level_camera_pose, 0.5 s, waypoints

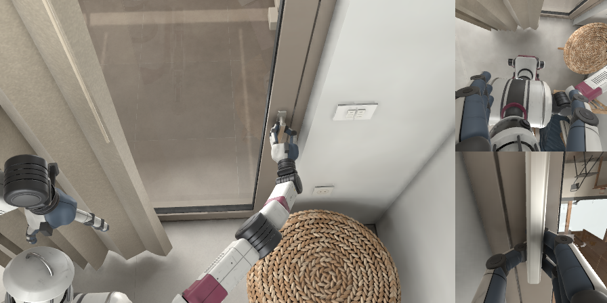R 199 1326 856, -5 0 100, -100 3 -5, 0, tips 0 -1 140, 23 0 144, 0 9 148, -23 -4 142. L -341 922 331, 0 100 0, 100 0 4, 126, tips 0 76 145, 23 -74 147, 0 -74 147, -23 -74 147. Camera 2272, 1 87 49, 100 -1 0
R550831464495500600400503495000t500500500i500500500m500500500r500500500 L415730333500600500600500504126t500500500i500500500m500500500r500500500

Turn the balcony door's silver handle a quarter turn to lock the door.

R553831463495499600402519496000t500502499i500499500m500498499r500499500
